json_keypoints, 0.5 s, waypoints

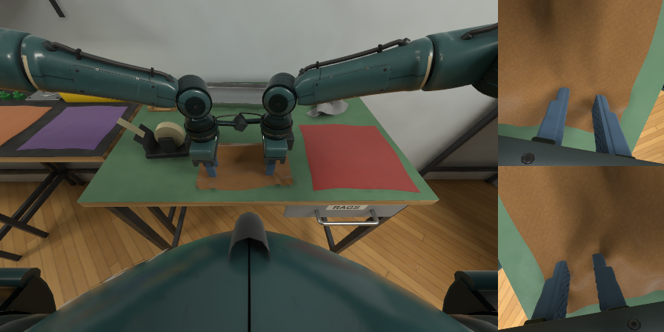R 424 -55 848, -1 2 -100, 100 0 -1, 26. L 417 98 848, 1 -2 -100, -100 0 -1, 26. Base. Head 0 50. Camera 106 0 1226, 64 0 -77, 0 -100 0
{"right": {"points": [424.3, -57.9, 967.6, 400.7, -55.5, 847.8, 446.4, -55.5, 847.5]}, "left": {"points": [416.5, 101.1, 967.7, 394.3, 98.4, 847.6, 440.0, 98.3, 847.9]}, "base": [0.0, 0.0, 0.000], "head": [0.001, 0.872]}

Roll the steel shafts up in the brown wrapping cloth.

{"right": {"points": [467.4, -70.2, 988.7, 426.5, -70.6, 868.9, 507.0, -70.5, 868.5]}, "left": {"points": [458.8, 112.6, 989.6, 418.7, 113.6, 869.5, 499.1, 113.4, 869.6]}, "head": [0.003, 0.872]}
